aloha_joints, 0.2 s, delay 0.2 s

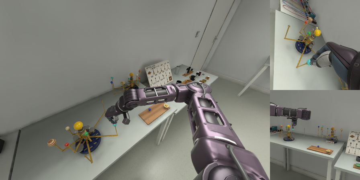R joints 83 48 -90 125 69 -54 24, 421 -34 203, 1 0 -100, 52 85 1, 0, tips 12 31 106, 17 40 105, 6 36 58, -8 34 52, -18 33 47. Torso joints 704. Base. Camera 127 -36 637, 72 -29 -63, -38 -93 0
[1.457, 0.830, -1.569, 2.187, 1.204, -0.941, 0.417, 0.00, 0.012, 0.031, 0.106, 0.017, 0.040, 0.105, 0.006, 0.036, 0.058, -0.008, 0.034, 0.052, -0.018, 0.033, 0.047, 0.704, 0.000, 0.000, 0.000]

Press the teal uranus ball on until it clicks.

[1.487, 0.862, -1.549, 2.201, 1.246, -0.973, 0.425, 0.22, 0.013, 0.012, 0.105, 0.015, 0.065, 0.107, 0.006, 0.036, 0.062, -0.009, 0.034, 0.055, -0.017, 0.032, 0.049, 0.703, 0.000, 0.000, 0.000]
